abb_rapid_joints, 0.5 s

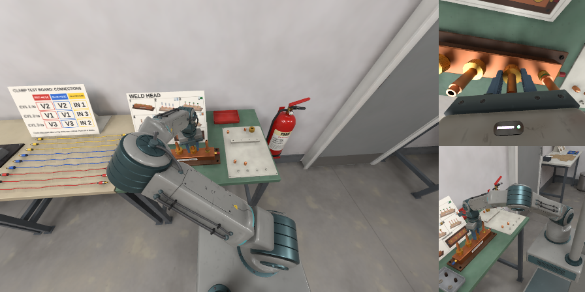R joints -75 54 -66 102 56 64 153, 498 266 72, 0 0 -100, 27 -96 0, 36. Torso joints 496. Base. Head -2 50. Camera 1 147 677, 65 -3 -76, -4 -100 0
MoveAbsJ [-75.2,53.9,-66.3,102.4,55.8,63.5,152.9], vmax, fine, tool0;
g_MoveTo 36.5;
Set_torso [495.5];
Set_base [0.0,0.0,0.0];
Set_head [-2.4,49.6];

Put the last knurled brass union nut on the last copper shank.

MoveAbsJ [-75.7,53.3,-67.0,102.5,55.3,63.6,153.7], vmax, fine, tool0;
g_MoveTo 51.6;
Set_head [-2.3,49.6];
